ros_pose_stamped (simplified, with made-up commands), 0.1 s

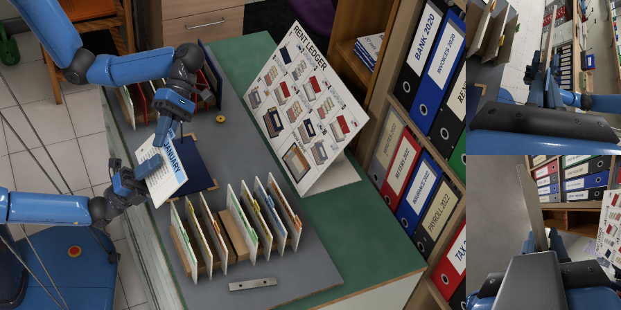R 455 -140 240, 71 13 69, 67 20 -72, 28. L 450 -87 250, -27 -83 -48, -66 -20 72, 9. Base. Camera 552 -1041 1309, 5 66 -75, 100 -2 5
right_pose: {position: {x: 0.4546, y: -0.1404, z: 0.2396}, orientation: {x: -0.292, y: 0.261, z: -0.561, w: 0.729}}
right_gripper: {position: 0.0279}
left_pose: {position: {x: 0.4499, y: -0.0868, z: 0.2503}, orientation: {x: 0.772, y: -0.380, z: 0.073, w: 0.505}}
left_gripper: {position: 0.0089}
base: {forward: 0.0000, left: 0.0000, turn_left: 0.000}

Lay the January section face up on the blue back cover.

right_pose: {position: {x: 0.4547, y: -0.1405, z: 0.2393}, orientation: {x: -0.293, y: 0.262, z: -0.561, w: 0.729}}
right_gripper: {position: 0.0000}
left_pose: {position: {x: 0.4502, y: -0.0867, z: 0.2504}, orientation: {x: 0.771, y: -0.380, z: 0.073, w: 0.506}}
left_gripper: {position: 0.0000}
base: {forward: 0.0000, left: 0.0000, turn_left: -0.001}
